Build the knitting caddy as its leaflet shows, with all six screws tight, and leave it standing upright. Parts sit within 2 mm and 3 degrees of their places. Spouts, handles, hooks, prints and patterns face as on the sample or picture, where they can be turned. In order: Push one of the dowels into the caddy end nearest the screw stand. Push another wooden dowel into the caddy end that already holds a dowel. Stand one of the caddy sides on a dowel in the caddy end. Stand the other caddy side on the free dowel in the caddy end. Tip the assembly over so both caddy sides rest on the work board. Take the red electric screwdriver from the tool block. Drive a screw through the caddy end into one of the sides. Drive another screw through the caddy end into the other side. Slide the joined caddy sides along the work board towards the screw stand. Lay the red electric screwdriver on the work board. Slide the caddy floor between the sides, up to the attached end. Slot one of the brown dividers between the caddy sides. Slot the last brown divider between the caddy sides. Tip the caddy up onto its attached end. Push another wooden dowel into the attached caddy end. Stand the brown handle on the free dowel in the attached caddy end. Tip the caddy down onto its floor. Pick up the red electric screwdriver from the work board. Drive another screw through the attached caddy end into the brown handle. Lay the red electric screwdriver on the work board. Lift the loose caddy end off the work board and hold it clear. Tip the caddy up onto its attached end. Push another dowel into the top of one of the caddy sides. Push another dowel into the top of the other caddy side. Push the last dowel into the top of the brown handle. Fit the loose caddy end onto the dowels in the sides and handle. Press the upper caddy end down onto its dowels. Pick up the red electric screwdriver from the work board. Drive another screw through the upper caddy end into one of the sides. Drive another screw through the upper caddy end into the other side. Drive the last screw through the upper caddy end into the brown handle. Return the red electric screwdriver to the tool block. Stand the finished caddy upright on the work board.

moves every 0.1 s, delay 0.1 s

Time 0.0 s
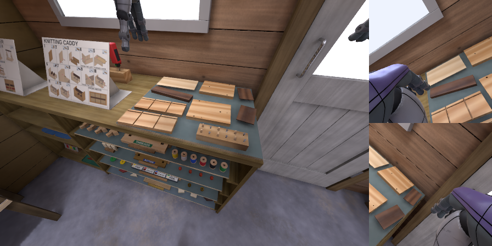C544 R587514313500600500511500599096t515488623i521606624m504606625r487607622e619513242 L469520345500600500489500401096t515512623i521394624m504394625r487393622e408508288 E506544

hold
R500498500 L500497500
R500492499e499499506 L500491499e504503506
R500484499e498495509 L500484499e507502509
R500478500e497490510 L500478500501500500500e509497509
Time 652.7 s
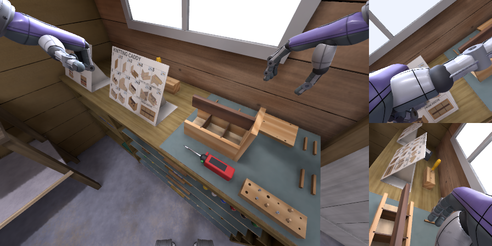C549 R563545321500600500443500582062t515509624i521586625m504585625r488586621e623528252 L440545321500600500443500418005t623481542i524455557m502467562r490462559e380533255 E500549

E465500
E432500
E404500
E389500
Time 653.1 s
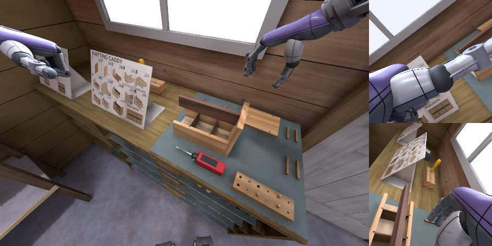C549 R541545333500600500426500567062t515509624i521586625m504585625r488586621e615528279 L421545305500600500463500407005t623481542i524455557m502467562r490462559e378533228 E487549

E395500
E418500
hold
hold
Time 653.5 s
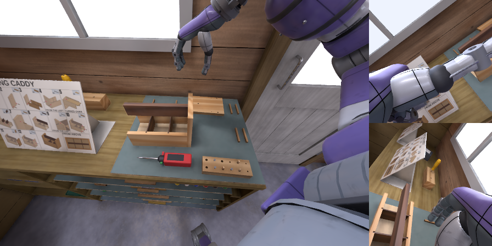C549 R500545341500600500406500534062t515509624i521586625m504585625r488586621e589528318 L399545270500600500500500400005t623481542i524455557m502467562r490462559e388533182 E465549

hold
hold
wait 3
Rt500499500i500501500
Rt500491501i500511498m500506500r500502500
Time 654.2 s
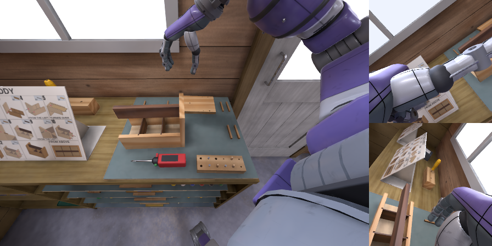C549 R497545341500600500405500532062t515508624i521586625m504585625r488586621e587528321 L398545268500600500503500400005t623481542i524455557m502467562r490462559e389533179 E464549

Rt499476497i500525493m500518497r500513498
Rt499466490i500535487m500530492r500529493
Rt501466483i500532484m500536485r500533489
Rt499478486i500521488m500525488r500530486
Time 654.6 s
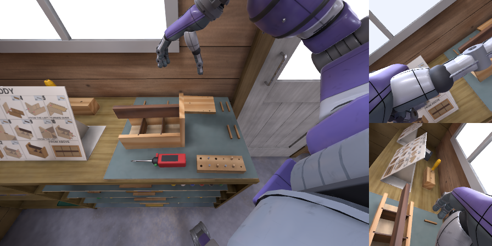C549 R497545341500600500405500532096t514476617i521620614m504614618r488611616e587528321 L398545268500600500503500400005t623481542i524455557m502467562r490462559e389533179 E464549

Rt500489491i500510493m500514492r500517491
Rt501493494m500507495r500510493
Rt501497496
R501502501500501500500
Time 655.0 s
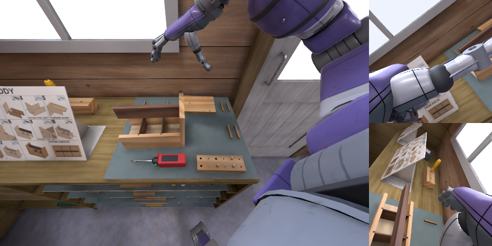C549 R497545341500600500405500532096t515464607i521630607m504630608r488630605e587528321 L398545268500600500503500400005t623481542i524455557m502467562r490462559e389533179 E464549

R502506504500503500500r500501499
R504511509500506500500
R506518516500511500500
R508525521500515500500
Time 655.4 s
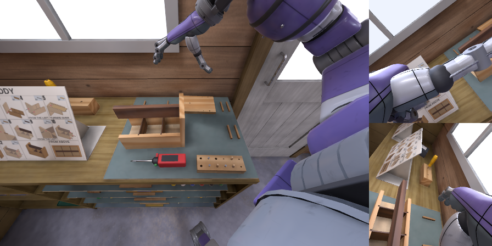C549 R499550345500600500409500541096t515464606i521630607m504631608r487631604e589529319 L398545268500600500503500400005t623481542i524455557m502467562r490462559e389533179 E464549

R509529523500516500500
R510531524500518500500
R510531525501518500500
R510530524501518500500
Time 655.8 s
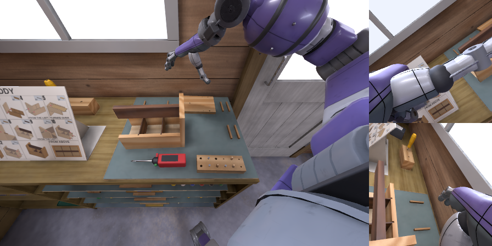C549 R503563355500600500422500562096t515464606i521630607m504631608r487631604e591532317 L398545268500600500503500400005t623481542i524455557m502467562r490462559e389533179 E464549

R510530525500518500500
R510530525500518500500
R509530524500517500500
R509531525501518500500
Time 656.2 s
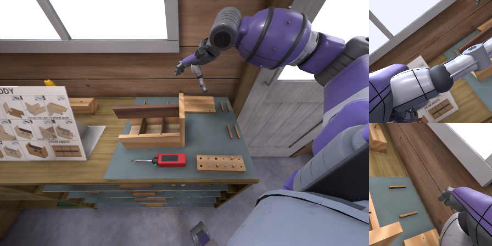C549 R507576365500600499441500581096t515464606i521630607m504631608r487631604e591534317 L398545268500600500503500400005t623481542i524455557m502467562r490462559e389533179 E464549

R510530525501518500500
R510531524500518500500
R510531524500518500500
R510531525501518499500e490505507
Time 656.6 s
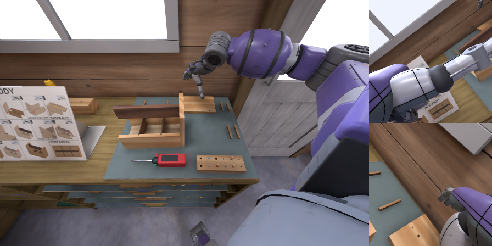C549 R511589376500600499465500594096t515464606i521630607m504631608r487631604e588538320 L398545268500600500503500400005t623481542i524455557m502467562r490462559e389533179 E464549

R510531525501517499500
R510530525500517500500
R509531523500517500500
R508532522501516500500
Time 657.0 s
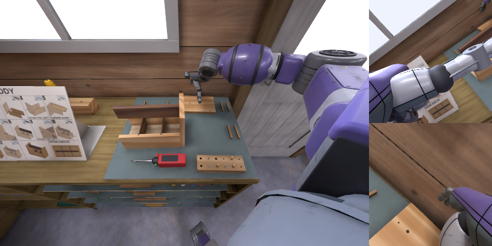C549 R515602387500600499490501600096t515464606i521630607m504631608r487631604e582541323 L398545268500600500503500400005t623481542i524455557m502467562r490462559e389533179 E464549

R506533517501512500500
R505532511500508500500
R503526505500504500500
R501516501
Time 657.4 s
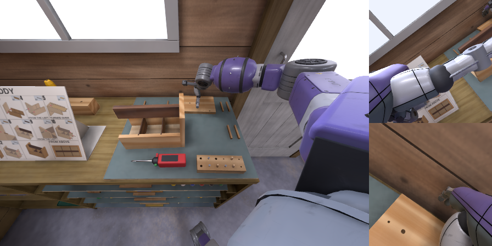C549 R517615392500600499503501600096t515464606i521630607m504631608r487631604e577547325 L398545268500600500503500400005t623481542i524455557m502467562r490462559e389533179 E464549

R500507500
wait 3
R500500500
R500501500
R500505500
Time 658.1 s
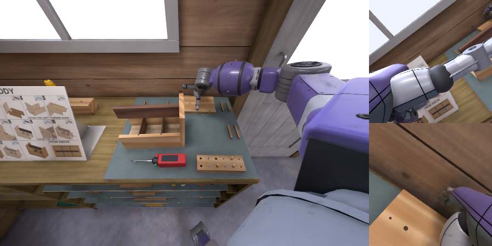C549 R517617392500600500503500600096t515464606i521630607m504631608r487631604e576547325 L398545268500600500503500400005t623481542i524455557m502467562r490462559e389533179 E464549

R499509500
R499514500
R500515500
R501513500
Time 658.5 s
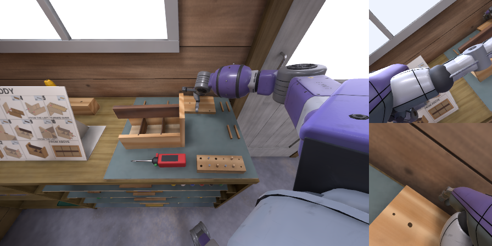C549 R517623392500600500503500600096t515464606i521630607m504631608r487631604e575550325 L398545268500600500503500400005t623481542i524455557m502467562r490462559e389533179 E464549

R500508499
hold
R500501500
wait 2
Ri500495504m500495504r500496504
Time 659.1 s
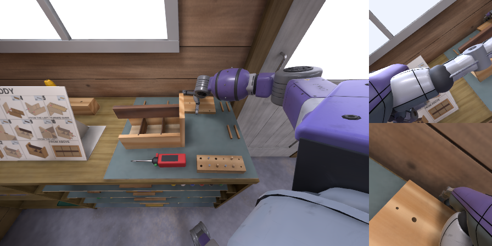C549 R517625392500600500503500600096t515464606i521630607m504631608r487631604e575551325 L398545268500600500503500400005t623481542i524455557m502467562r490462559e389533179 E464549

Ri500494505m500495505r500495505
hold
Ri500495504m500495504r500495504
Ri501500500m500495504r500495504
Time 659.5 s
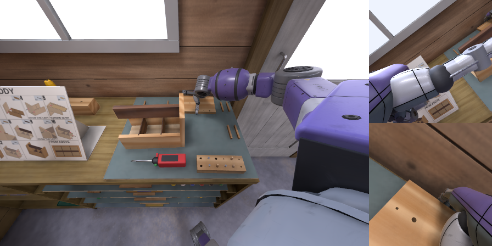C549 R517625392500600500503500600096t515464606i521625612m504625613r488625609e575551325 L398545268500600500503500400005t623481542i524455557m502467562r490462559e389533179 E464549

R500500500i500501499m500495504r500495504
Rm500495504r500495504
Rt500504503i500497502m500499500r500499501
Rt500508507i500493505m500497500r500497501
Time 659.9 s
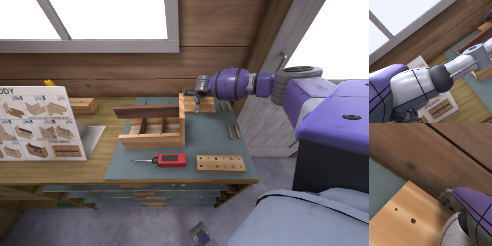C549 R517625392500600500503500600096t515463606i521625611m504621617r488621613e575550325 L398545268500600500503500400005t623481542i524455557m502467562r490462559e389533179 E464549

Rt500512509i500490505m500496500r500496502
Rt500507505i500495502m500497500r500497501
Rt499502501i500498500m500498500
hold
Rt499502501i500500501
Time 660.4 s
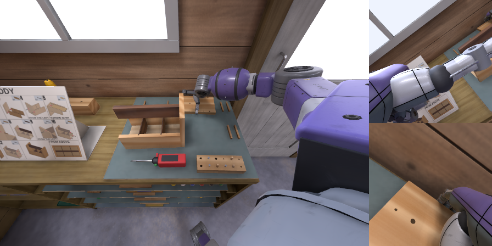C549 R517625392500600499503501600096t515464607i521622613m504621615r487621613e575550325 L398545268500600500503500400005t623481542i524455557m502467562r490462559e389533179 E464549

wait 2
R500501500501498500500t500503502i500498501m501498501r500499501
R501501499501494500500
R501501497500490500500
R501501496500486500500m500498501r500498501
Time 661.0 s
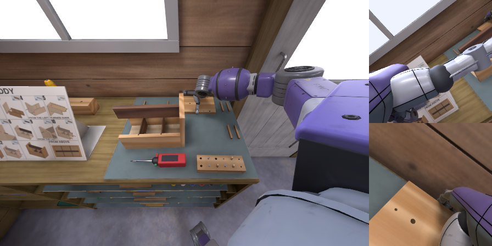C549 R517625391500600500498500600096t516464607i521622613m504620616r487621613e576550325 L398545268500600500503500400005t623481542i524455557m502467562r490462559e389533179 E464549

R502501495501483500500t498503502
R503501495501481500500r501498501e511492496
R503501495500481500500
R502501495500481500500
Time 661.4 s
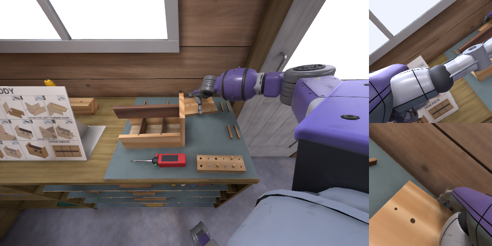C549 R518625389500600500473500596096t516464607i521622613m503620616r487620613e581547323 L398545268500600500503500400005t623481542i524455557m502467562r490462559e389533179 E464549

R503501495500481500500t497503502i500499500m501498501
R503501496500481500500
R503501496500481500500
R502501495500480501500
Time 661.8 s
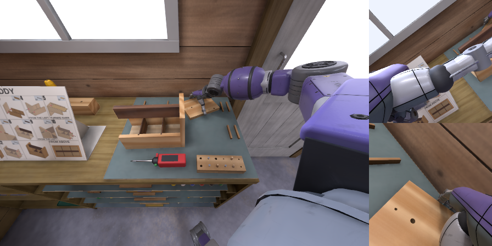C549 R519625387501600500448501585096t515464607i521622613m504620616r488620613e583546322 L398545268500600500503500400005t623481542i524455557m502467562r490462559e389533179 E464549

R501501494500481501500
R502501494500481500500
R502501494500481500500
R502501495500481500500t499502502
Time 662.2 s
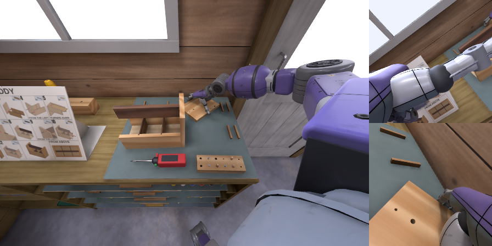C549 R520625385501600500426501568096t515464607i521622613m504620616r488620613e585545321 L398545268500600500503500400005t623481542i524455557m502467562r490462559e389533179 E464549

R501501494500481500500i501500501r500498501
R501501494500481500500
R501501494500481501500t499503501i501499501m500497501
R501501494500481501500t499503502i500497502m500496502
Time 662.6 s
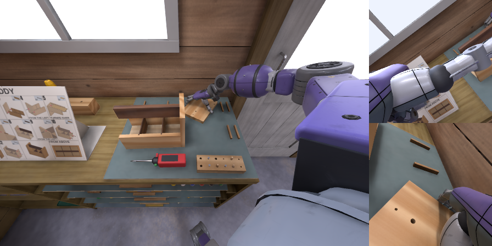C549 R520625383501600500411501545096t515465608i521623613m504620616r488620613e584547321 L398545268500600500503500400005t623481542i524455557m502467562r490462559e389533179 E464549

R501501494500481500500
R501501494500481500500i500499501
R501501493500480500500e492503505
R501501494500480500500r501498501
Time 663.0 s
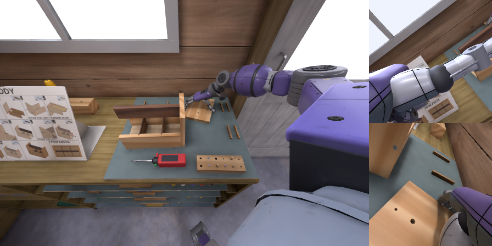C549 R521624380500600500402500519096t516464607i521622614m503620617r487620614e582548322 L398545268500600500503500400005t623481542i524455557m502467562r490462559e389533179 E464549

R501501494500481500500t498504502m501497501
R501502494499481500500
R502502494499481500500
R502501494500481500500
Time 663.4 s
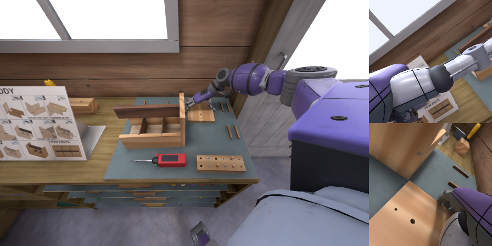C549 R521624378500600500400500492096t515464607i521622614m504620617r488619614e578550324 L398545268500600500503500400005t623481542i524455557m502467562r490462559e389533179 E464549

R502501494500481500500
R502502494500481500500
R502502494500480500500
R503501494499480499500
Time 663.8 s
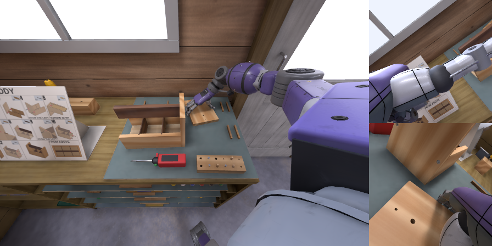C549 R522624375499600501406500465096t515464607i521622614m504620617r488619614e573552326 L398545268500600500503500400005t623481542i524455557m502467562r490462559e389533179 E464549

R503501494499480499500
R503502494500481500500
R503502494500481500500e485499506
R504502495499481499500
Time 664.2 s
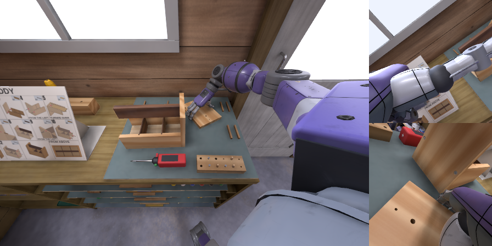C549 R523624373499600501419500441096t515464607i521622614m504620617r488619614e567553328 L398545268500600500503500400005t623481542i524455557m502467562r490462559e389533179 E464549

R503502495499481499500
R502502495500480499500
R502501496500480499500
R502502496499481499500
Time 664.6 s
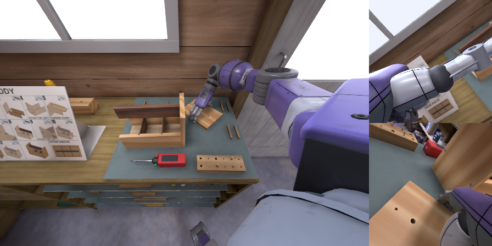C549 R524624371500600501439500421096t515464607i521622614m504620617r488619614e561553329 L398545268500600500503500400005t623481542i524455557m502467562r490462559e389533179 E464549

R502502496499482499500
R502502497500483499500
R501502498500486499500
R501502498500491499500
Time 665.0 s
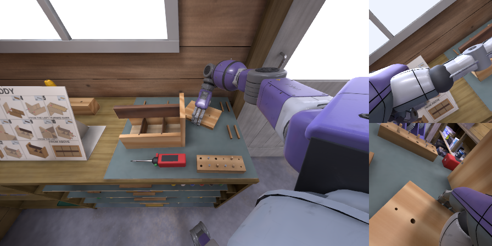C549 R525624370499600500460500408096t515464607i521622614m503620617r488619614e556553331 L398545268500600500503500400005t623481542i524455557m502467562r490462559e389533179 E464549

R501502499500495499500
hold
hold
hold
